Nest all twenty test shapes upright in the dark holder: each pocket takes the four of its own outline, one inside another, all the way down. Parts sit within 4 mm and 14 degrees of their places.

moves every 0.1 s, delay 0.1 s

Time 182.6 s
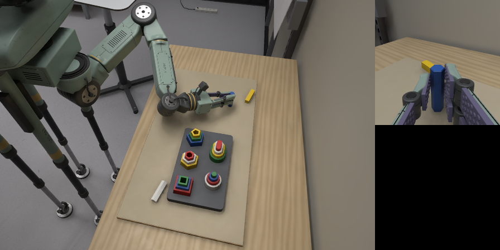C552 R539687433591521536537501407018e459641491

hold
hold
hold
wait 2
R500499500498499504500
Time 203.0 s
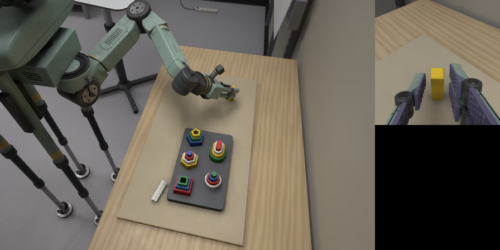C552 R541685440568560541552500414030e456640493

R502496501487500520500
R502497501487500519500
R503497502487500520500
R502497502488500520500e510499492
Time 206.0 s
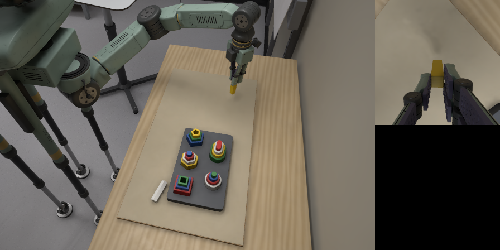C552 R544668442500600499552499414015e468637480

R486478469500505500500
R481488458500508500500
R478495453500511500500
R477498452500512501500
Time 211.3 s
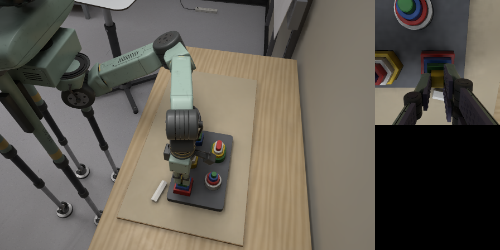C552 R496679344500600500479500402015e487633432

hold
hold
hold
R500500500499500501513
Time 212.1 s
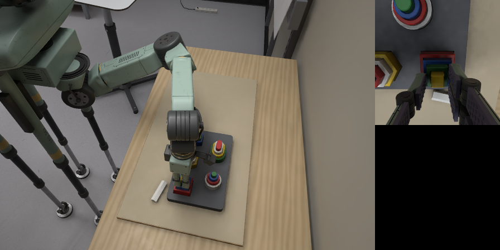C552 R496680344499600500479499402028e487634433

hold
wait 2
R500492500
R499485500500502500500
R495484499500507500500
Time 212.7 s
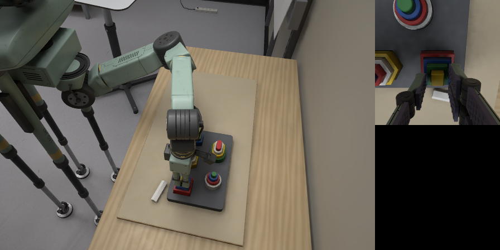C552 R496678344499600500478499402028e487634433

R492488497501512501500
R490493496501517502500
R488497496501522502500
R488500496502524503500
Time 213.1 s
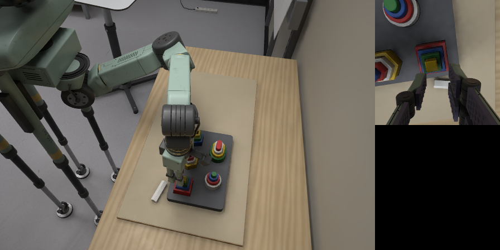C552 R492673343497600501454500411028e487633430

R489502495502524503500
R488503495502525502500
R488503496502524502500
R489503496502524502500e504509489
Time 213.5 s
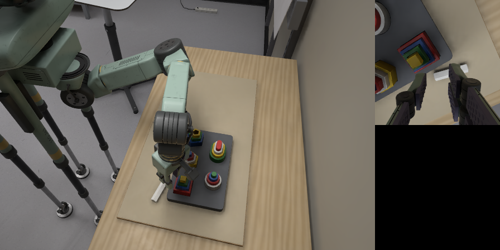C552 R487674341495600506427500431028e488635426

R489504496502525502500e503508489
R489505496502524501500e498496491
R489506497503524501500e497493492
R489506497503525501500e499498490
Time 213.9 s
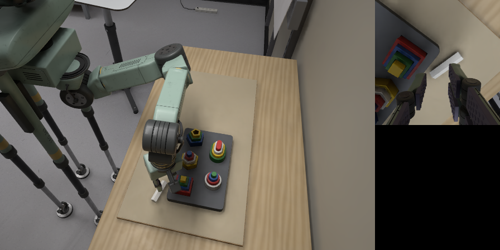C552 R482676339496599511407500463028e488636421

R491507496503524501500
R492508497503524500500
R492508497502525500500e499498493
R492510497502525500500e496491495
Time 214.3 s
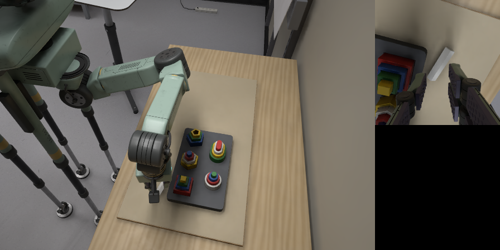C552 R478679338500599516400500499028e488637417

R493510498503524500500
R495511498503523499500
R497512498502520499500
R498513499501514500500
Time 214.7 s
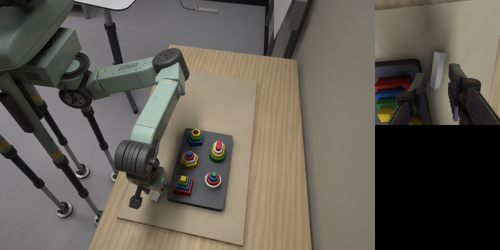C552 R476684337508598519407500538028e487636413

R498513500501508500500
R499508500
hold
hold
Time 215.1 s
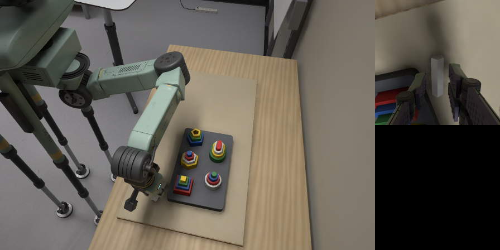C552 R475688337509598519410500545028e488638413

R500505499
R500510499
R500513500499499500500
R500514500
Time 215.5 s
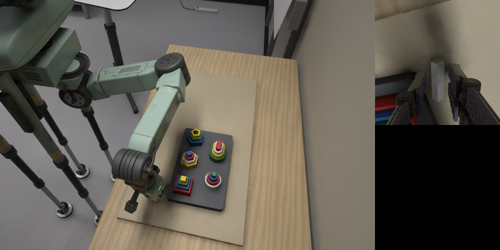C552 R475691337509598519410500544028e488639413

R500512500
R500508500
R500504500
hold
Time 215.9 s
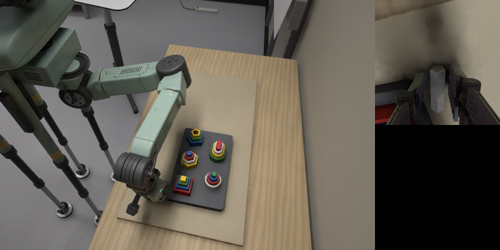C552 R475695337509598518410500544028e489642413

hold
R500500500500500500482
hold
hold
hold
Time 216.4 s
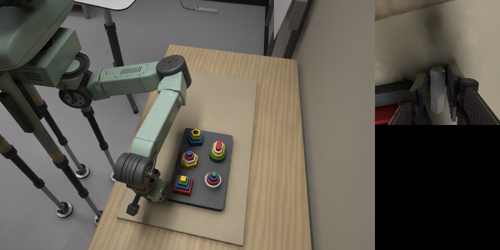C552 R475696337509598518410500544021e489642413

hold
hold
hold
hold
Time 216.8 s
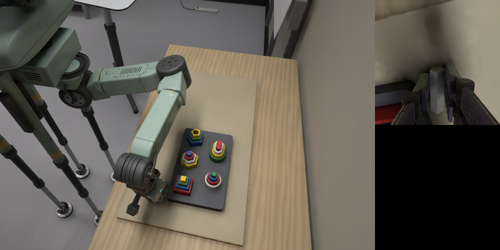C552 R475696337509598518410500544018e489642413

R500491500
R500480500
R500467500
R501459502
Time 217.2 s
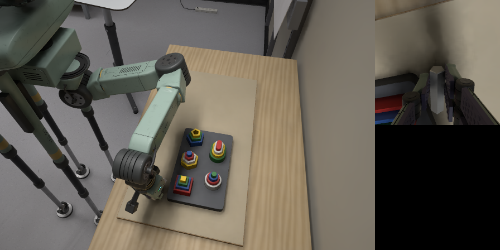C552 R475690337509598518410500544018e489640413

R506460510500496500500
R511468519500491500500
R516479528500484501500
R519490533501478501500
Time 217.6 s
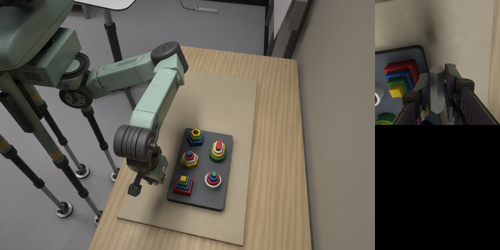C552 R478674342507598518406501535018e486632418

R519496533501475500500
R518499532500474500500
R517500532500475500500
R517500531500475500500
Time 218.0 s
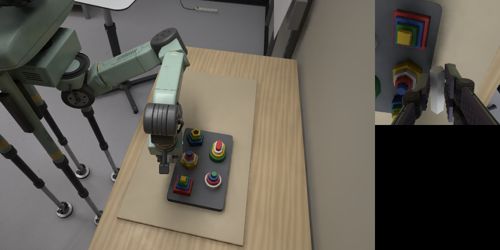C552 R487672357499598519400500497018e485630432

R517500531499475500500
R518500531497475499500
R518500531495475498500
R517500529494476497500
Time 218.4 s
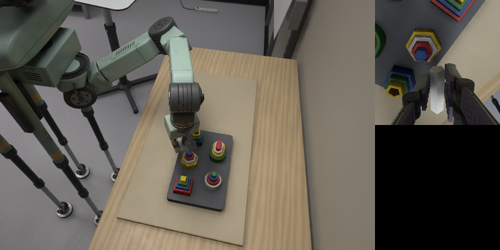C552 R495672371493599514408500460018e482630447

R516501528493477495500
R516500526491479492500e483505540
R515500524489480490500
R514500523489481488500
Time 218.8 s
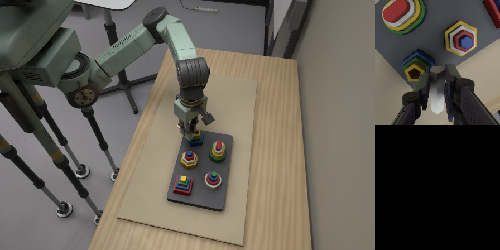C552 R502672382500600500427500431018e476631464

R515500522489482486500
R514499521490483485500
R513499520491483484500
R513499521491483483500
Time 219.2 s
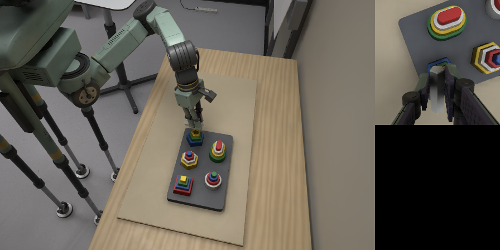C552 R509672392523596487449500414018e466633481

R513499520492484482500
R513500520493484481500
R513500520494484481500e477505519
R513499521496485481500
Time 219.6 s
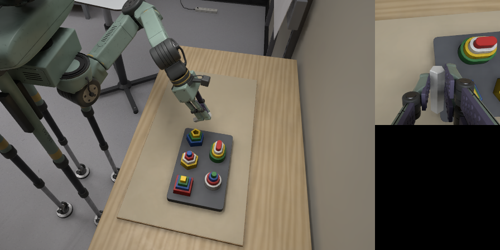C552 R514672401552584485472500404018e453634493

R513499520497485481500
R512499520498485480500e492506507
R512499521499484479500e502514505
R512499520500484480500e506508500
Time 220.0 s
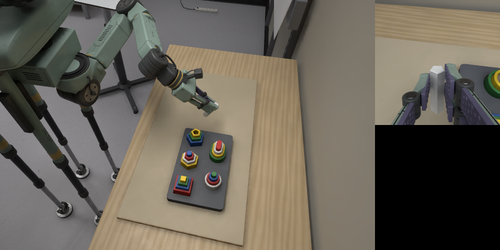C552 R520671410577564496495500400018e447636498

R512499521502484480500
R512500522504484480500
R513505524504484481500
R514511525504486483500
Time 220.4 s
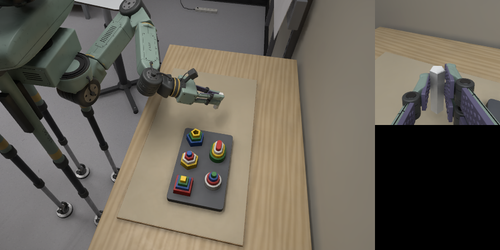C552 R526672419591538518519500402018e450637497

R511521521504490487500
R508529515503493492500e517504489
R504528507502496496500e515501489
R501522502e511504493
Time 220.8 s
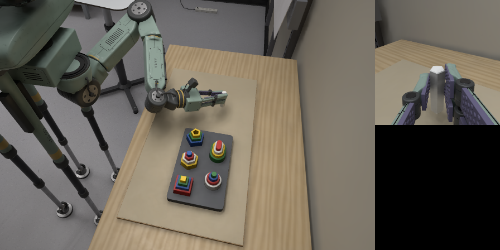C552 R530681427593521531532500405018e456639493

R499512501
hold
R500500500
hold
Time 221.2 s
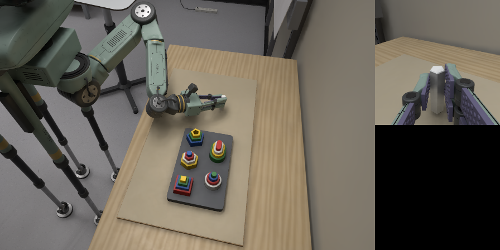C552 R530686427593521532532500405018e459640491

hold
R500502500
R500505500
R500505500
hold
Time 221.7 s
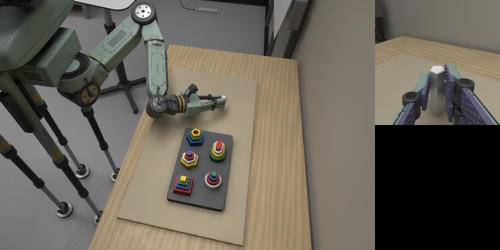C552 R530687427593521532532500405018e460641491

R500501500
hold
hold
R500501500499500501515
hold
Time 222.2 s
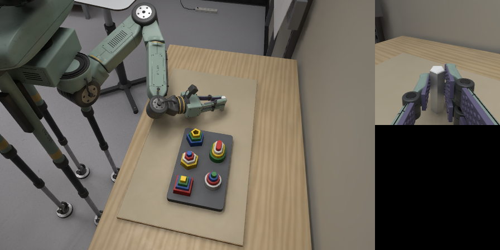C552 R530687427593520532533500405018e460641491

R500500500500500500500
hold
hold
hold
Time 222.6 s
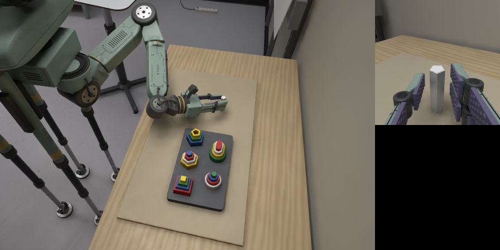C552 R530687427592521532533500405033e460642491

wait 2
R500500500499501504500
R500499500497502508500
R501497501495503514500
R501496502494504519500
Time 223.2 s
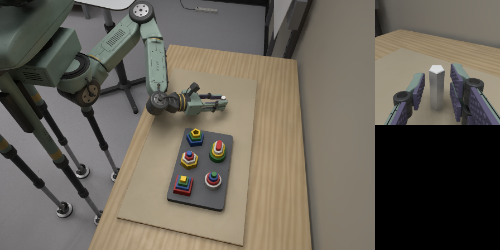C552 R530687427591530529531500405033e457641493

R501495502494505521500
R501495501493506522500e481502512
R502495501493506523500e490512510
R502496501494506523500e497510505
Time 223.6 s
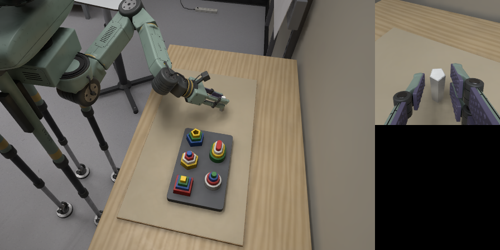C552 R531685428578560519524500403033e448639498

R502497501495505523500
R502497501495505523500
R502497501496505523500
R502498501496506523500
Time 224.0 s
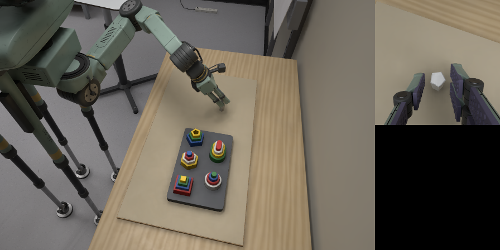C552 R532683428553584508516500401033e449641499

R503498500496506524500
R503498500497505523500
R503498500498505522500
R503499501499505520500e522494479
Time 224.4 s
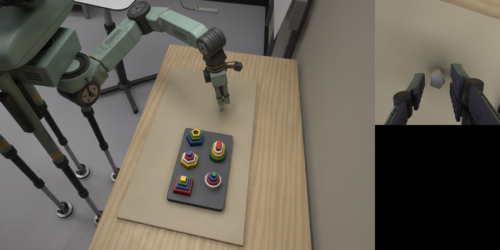C552 R533682428521598500507499400033e457641493

R502499501500503515500
R502499500500502510500
R501500500500501505500
hold
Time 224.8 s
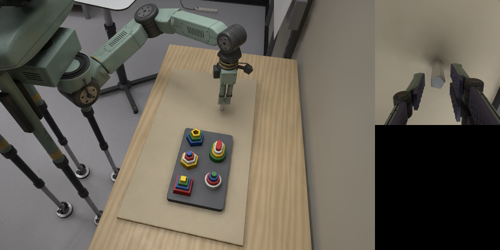C552 R534682429500600499502499400033e465639485

hold
hold
R500500500500500500475
hold
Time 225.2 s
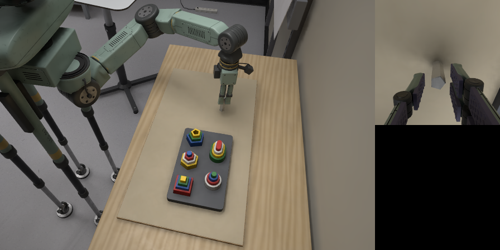C552 R534682429500600499503499400033e465639485

hold
hold
hold
hold
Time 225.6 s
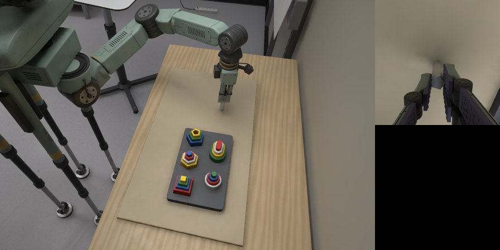C552 R534682429499600499503499400015e465639485

hold
hold
hold
hold
R500493499
